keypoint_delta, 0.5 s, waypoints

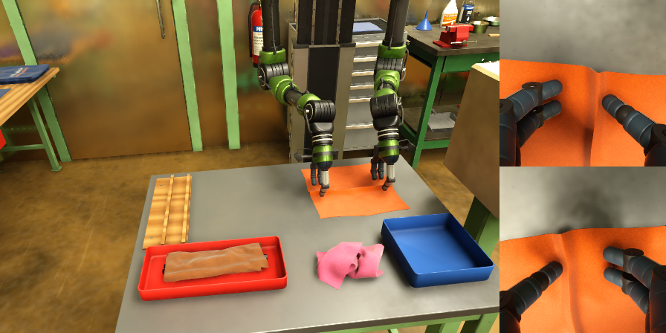R 195 694 948, 0 100 2, -9 -2 100, 41, tips 0 -29 145, 12 28 147, -12 29 147. L 396 693 967, 0 100 1, 9 1 -100, 40, tips 0 28 145, 12 -29 147, -12 -29 147. Base. Camera 1560, -2 54 84, 100 4 0

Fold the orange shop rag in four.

R500504500496499533502500469t500517497i500486498m500485498 L500504500498501526502501477t500487498i500512498m500512498 B500500500
